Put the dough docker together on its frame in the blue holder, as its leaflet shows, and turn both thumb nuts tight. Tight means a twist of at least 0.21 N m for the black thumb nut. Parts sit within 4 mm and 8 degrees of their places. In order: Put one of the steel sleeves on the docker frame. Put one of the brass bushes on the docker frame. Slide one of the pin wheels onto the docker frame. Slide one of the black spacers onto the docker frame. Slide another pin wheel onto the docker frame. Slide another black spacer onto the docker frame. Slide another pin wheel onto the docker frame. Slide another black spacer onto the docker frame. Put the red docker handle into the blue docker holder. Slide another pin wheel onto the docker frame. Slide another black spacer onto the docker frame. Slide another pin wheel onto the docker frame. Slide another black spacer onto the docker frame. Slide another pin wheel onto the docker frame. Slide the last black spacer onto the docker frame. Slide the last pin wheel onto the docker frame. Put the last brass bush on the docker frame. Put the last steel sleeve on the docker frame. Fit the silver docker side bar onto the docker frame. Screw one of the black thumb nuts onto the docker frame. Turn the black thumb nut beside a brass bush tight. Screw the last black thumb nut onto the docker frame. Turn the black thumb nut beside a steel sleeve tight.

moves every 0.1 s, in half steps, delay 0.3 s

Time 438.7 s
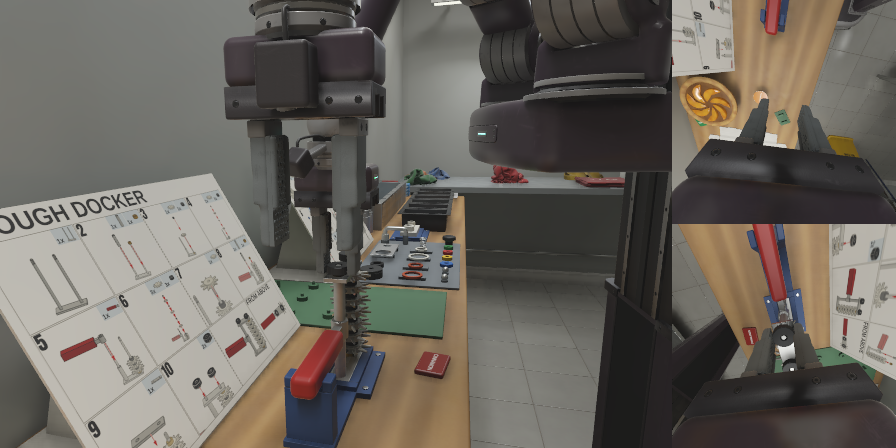C511 R501544388501600501405501530029e533434419 L496520326500600500596500473042e532408350

hold
hold
R503488502
R505466504
R509448515
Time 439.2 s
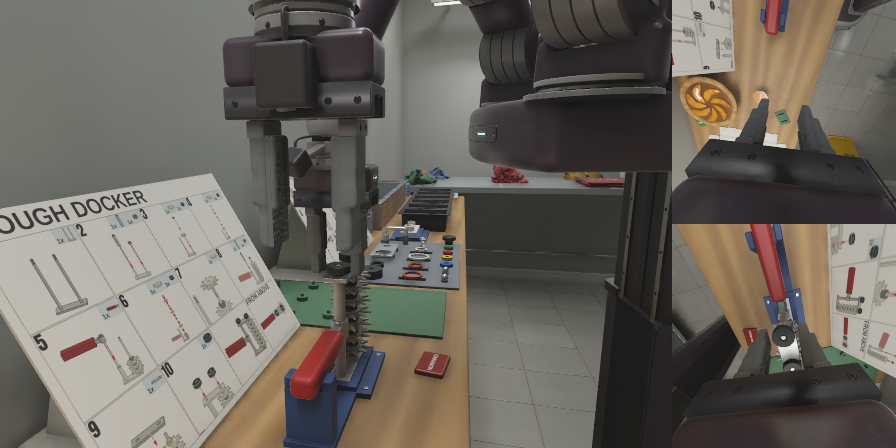C511 R501544388501600501405501531040e533434419 L496520326500600500596500473042e532408350

R522442537
R533444559
R540452572
R542458576
R544460577
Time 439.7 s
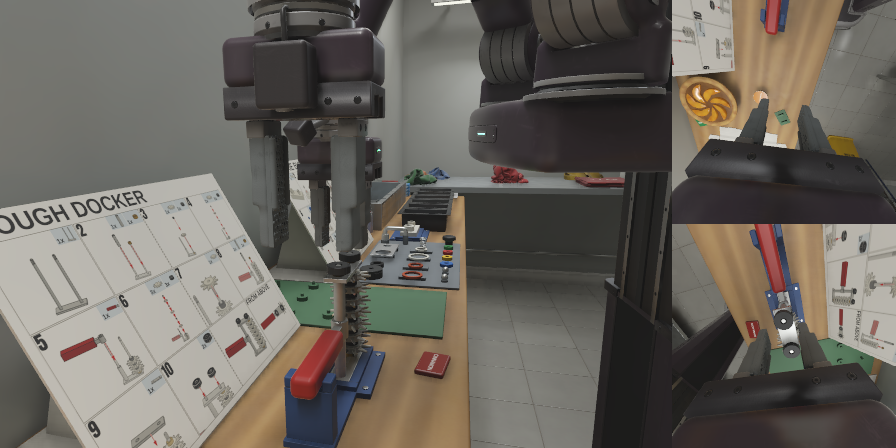C511 R503535392501600500405501532040e537425423 L496520326500600500596500473042e532408350

R545460576
R545460576
R540466569
R530474552
R520484533
